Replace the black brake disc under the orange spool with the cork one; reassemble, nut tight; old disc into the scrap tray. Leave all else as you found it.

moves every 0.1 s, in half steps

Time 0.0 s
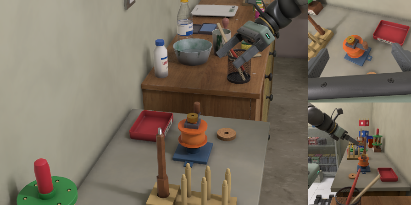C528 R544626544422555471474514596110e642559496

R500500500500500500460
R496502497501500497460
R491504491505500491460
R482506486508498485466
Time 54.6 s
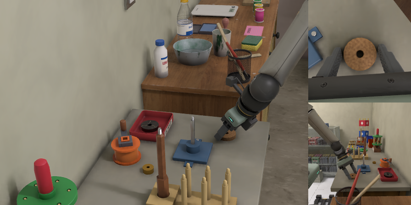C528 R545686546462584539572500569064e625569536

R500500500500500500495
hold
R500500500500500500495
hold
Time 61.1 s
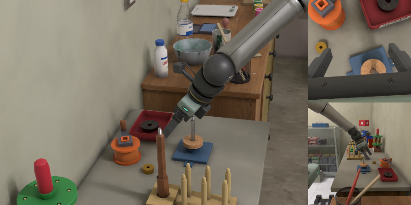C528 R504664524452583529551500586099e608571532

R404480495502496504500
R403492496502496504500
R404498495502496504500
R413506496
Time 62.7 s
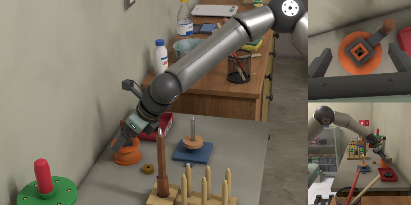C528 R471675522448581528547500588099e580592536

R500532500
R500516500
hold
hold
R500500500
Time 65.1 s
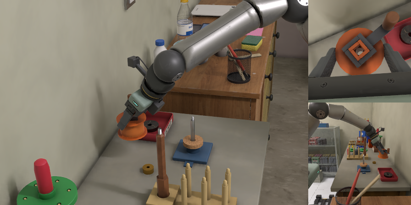C528 R479655523453581534559500580081e588582532

R579432502499520498500
R590446503500520500500e577448476
R600460505500520500500
R605476505500520500500
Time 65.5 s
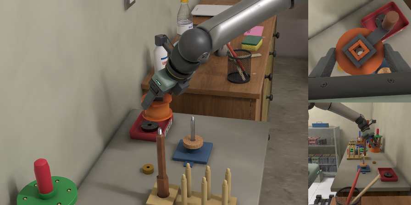C528 R498643523459581541571501571081e605570526

R604490503502520499500
R589506504502518499500
R569516504500514500500
R541522502500508500500
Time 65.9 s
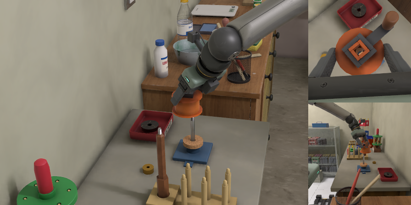C528 R517643524464581546579500561081e621562513

R515522499
R501516502
R500506500
hold
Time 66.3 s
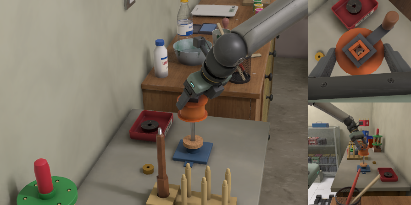C528 R519646524465581547580500560081e621562513

hold
R501504502
R501510502
R500514500
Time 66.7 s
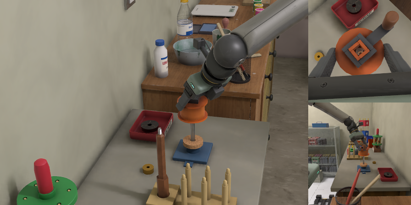C528 R519648524465581547580500560081e621562513

R500516500
R500516500
R500514500500502500500
R500508500
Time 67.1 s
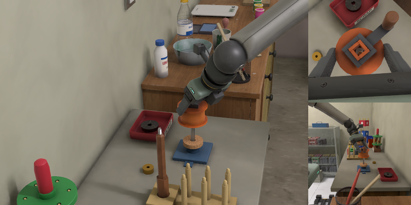C528 R519651524465581547580500559081e619563515

R500502500
hold
hold
R500514500
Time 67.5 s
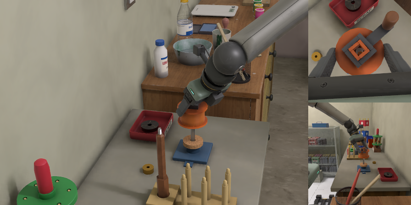C528 R519652524465581547581500559081e618563515

R500532500
R500544500
R499548498e472514525
R500546500e472514525
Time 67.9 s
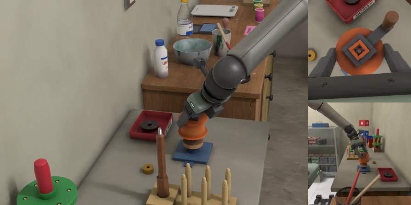C528 R519662524465581547581500559081e613566519

R500538500
R500526500
R500518500
hold
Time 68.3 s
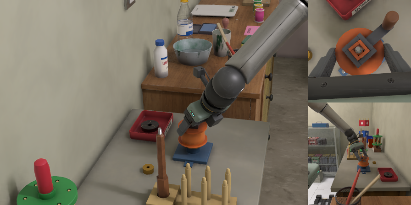C528 R519667524465581548581500559081e609567522

hold
R500502500500500500516
hold
hold
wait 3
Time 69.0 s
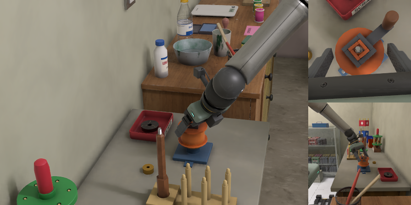C528 R519667524465581548581500559097e609568522

hold
hold
R500484500
R499466498
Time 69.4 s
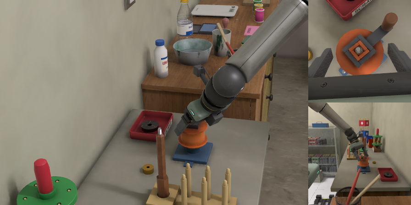C528 R519665524465581548581500559097e610567521

R496448497496498497500
R488438495492498493460
R465442479485498487460
R440456463481496483460
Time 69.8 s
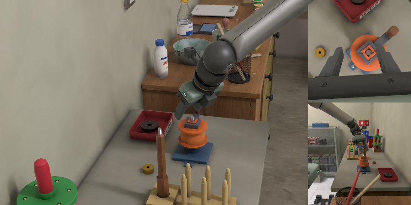C528 R514652521470587540579499561056e613566521

R424482454477496480500e413554558
R420506450477494480500
R422534454477494480500
R432554455477496480500
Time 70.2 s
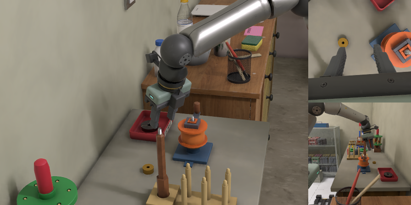C528 R497656510484596522577498564048e591580531

R443570465478496482500
R455580471476494483500
R471580481477494485500
R484572490480496487500
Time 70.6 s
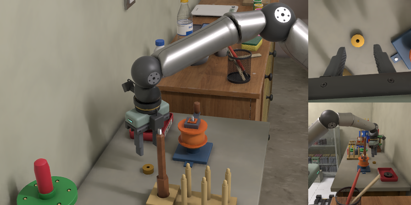C528 R488673505497600505574499567048e574597534

R494550496487498491500
R499532498493498495500
R502516499
R500504500e499508507
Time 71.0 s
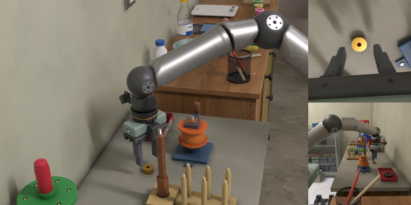C528 R488679504500600500573500568048e571602536

Re499506507
hold
hold
R501504502500506500500
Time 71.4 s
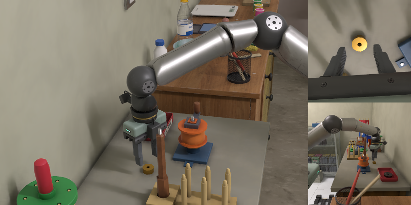C528 R488679504500600500574500568048e571603537

R500508500500512500500
R500510500500516500500
R500514500500518500500
R500522500500516500500
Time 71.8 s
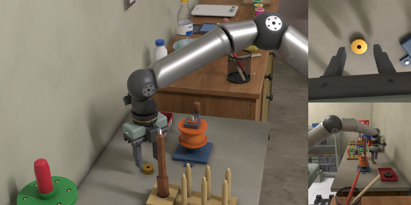C528 R488682504500600500581500558048e570603537

R499528498500514500500
R500528500
R500526500
R500516500
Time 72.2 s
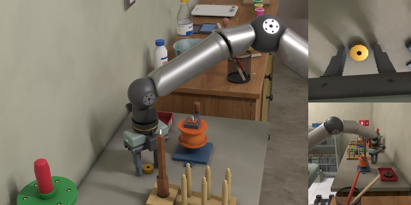C528 R488688504500600500584500554048e569605537

hold
hold
hold
R500500500500500500460
R500500500500500500460
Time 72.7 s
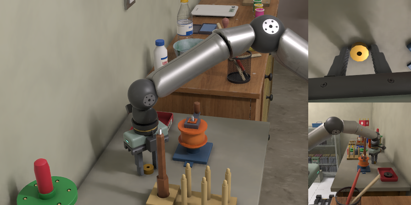C528 R488688504500600500584500554030e569605537

R500500500500500500461
hold
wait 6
R500486500500498500500
R500472500500492500500
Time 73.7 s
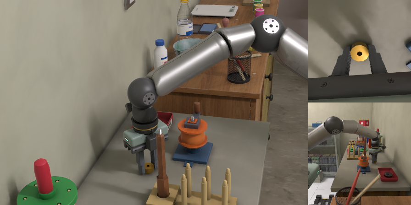C528 R488686504500600500583500555030e569605537

R503458501500482500500
R504450503500472500500
R506444504500466500500
R510444506500464500500
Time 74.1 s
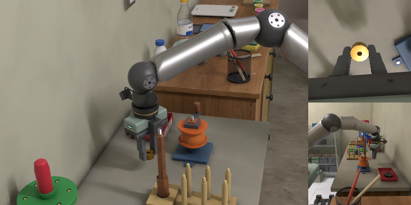C528 R489675505500600500569500572030e572601537

R516444510500464500500
R521444512499464498500
R525446515499464498500e527484518
R528452517500464500500e529484524
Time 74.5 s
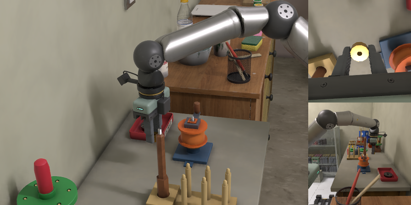C528 R494663508500600500546500589030e577597540

R533456522500464500500
R538460524500464500500
R544468525500464500500
R544472527500464500500
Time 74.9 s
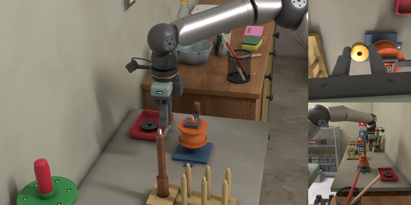C528 R503654513499600500520500598030e586592545

R545476529499464498500
R548484530501462497500
R551490531502462499500
R550498529500464500500
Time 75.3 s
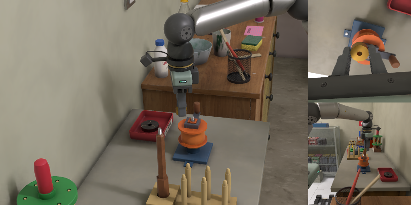C528 R513651520500600500491500600030e597589551

R544508525500468500500
R533516522500474500500
R520518513499484498500
R507518505499492498500e501514515
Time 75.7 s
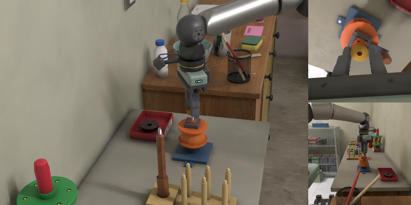C528 R519655524500600500474500597030e604589557

R500512500
R500504500
hold
hold
R500502500
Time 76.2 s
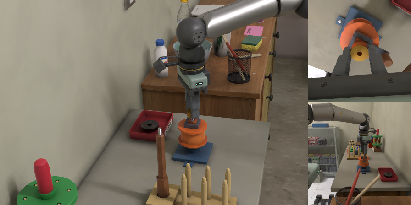C528 R519656524500600500474500596030e603591558

R500508500
R500512500
R499512498
R501510497
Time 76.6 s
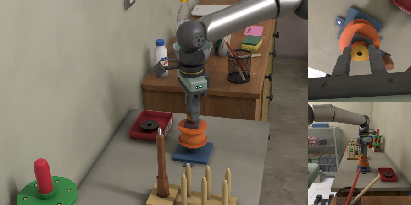C528 R519658524500600500474500596030e603591558

R500508500
hold
hold
R500504500500546500500
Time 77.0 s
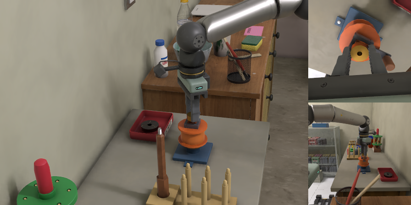C528 R519659524500600500478500598030e603591558

R500504500500592500500
R500504500500608500500
R500504500500610500500
R500504500500610500500e508468461
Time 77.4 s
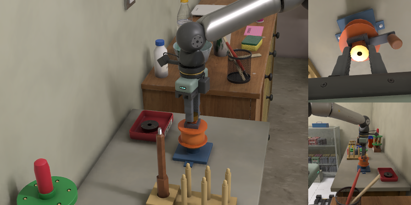C528 R519659524500600500556500583030e604583550

R500504500500612500500
R500504500500610500500
R500504500501610502500
R500504500501612502500e503476461
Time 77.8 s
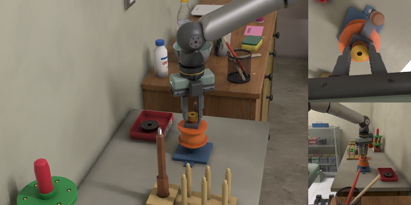C528 R519659524500600500599500514030e605577540

R500504500500610500500
R500504500500610500500
R500504500500610500500
R500504500500610500500
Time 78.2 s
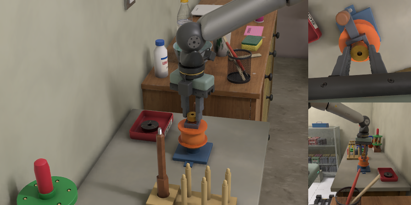C528 R519659524500600500577500436030e605573532

R500504500500612500500
R500504500501612502500e500492473
R500504500501610502500
R500504500500610500500
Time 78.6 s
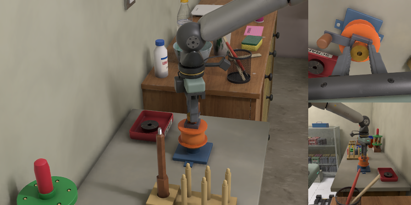C528 R519659524500600500503500400030e605571526

R500504500500610500500
R500504500500610500500
R500504500500610500500
R500504500500610500500
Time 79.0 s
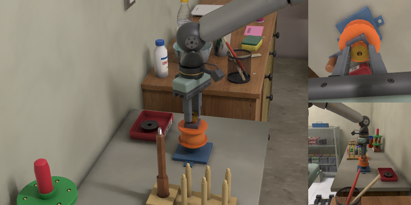C528 R519659524500600500428500430030e604569520

R500504500500612500500
R500504500500610500500e500496487
R500504500500610500500
R500504500500612500500
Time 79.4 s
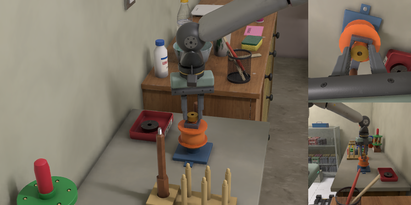C528 R519659524500600500400500507030e604568516

R500504500500610500500
R500504500500610500500
R500504500500610500500
R500504500500612500500
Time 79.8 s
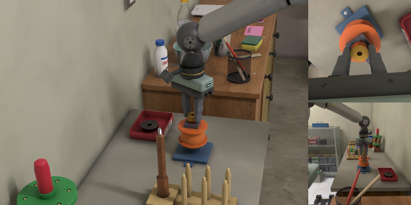C528 R519659524500600500438500579030e603568512

R500504500500604500500
R500504500500564500500e501500497
hold
hold
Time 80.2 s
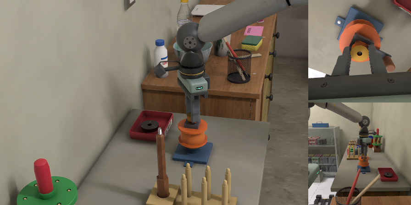C528 R519659523500600500473500596030e603568511

hold
R500504500500500500510
hold
hold
hold
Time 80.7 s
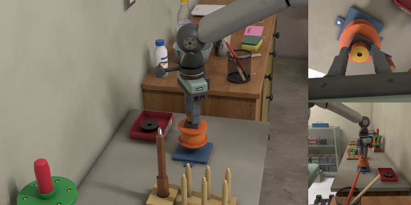C528 R519660523500600500473500596040e603568511

R500498500500476500500
R500498500500432500500
R501500502500400500500
R500500500500390500500
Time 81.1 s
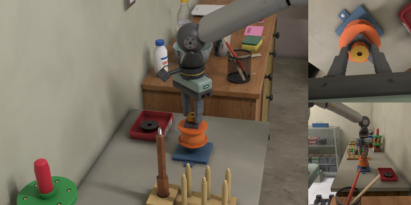C528 R520659524500600500434500575040e603568512

R500500500500390500500
R500500500500390500500
R500500500500392500500e504502522
R500500500500392500500
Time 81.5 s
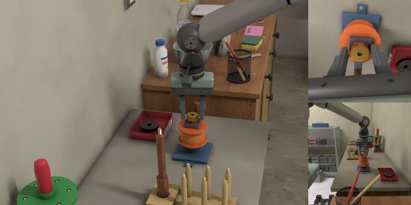C528 R519659523500600500400500501040e604568516

R500500500500390500500
R499500498500390500500
R500500500500390500500
R501500502500390500500
